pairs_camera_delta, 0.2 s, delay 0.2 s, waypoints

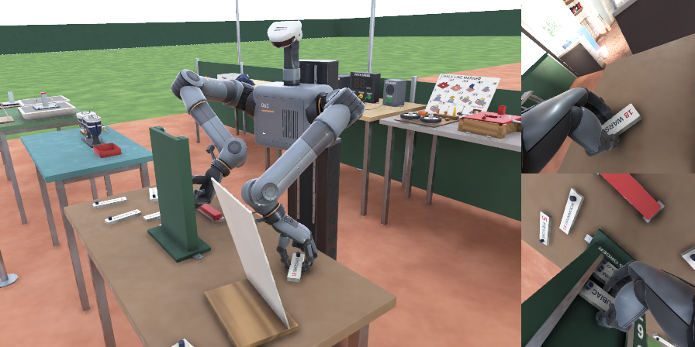R -243 66 1216, -81 22 -55, 2 94 35, 35, tips 16 20 124, 26 71 124, 6 71 125, -13 42 57. L 95 242 1082, 3 94 35, -98 -4 20, 27, tips 17 -25 123, 26 -69 125, 6 -69 124, -13 -42 57. Base. Camera 612, -3 -94 -34

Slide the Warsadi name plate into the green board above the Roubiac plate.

R: position x=+4 y=+4 z=+5 rotation rx=-0.4 ry=+0.0 rz=+0.0 grip=+1 thumb thumb_x=+0 thumb_y=+0 thumb_z=+0 index index_x=+0 index_y=+0 index_z=+0 middle middle_x=+0 middle_y=+1 middle_z=+0 ring ring_x=+0 ring_y=-1 ring_z=+0 | L: position x=-3 y=-21 z=-6 grip=-15 thumb thumb_x=+1 thumb_y=-13 thumb_z=-3 index index_x=+0 index_y=+6 index_z=-1 middle middle_x=+0 middle_y=+5 middle_z=-1 ring ring_x=+0 ring_y=+1 ring_z=+1 | base forward=-1 left=+0 turn_left=+0.0
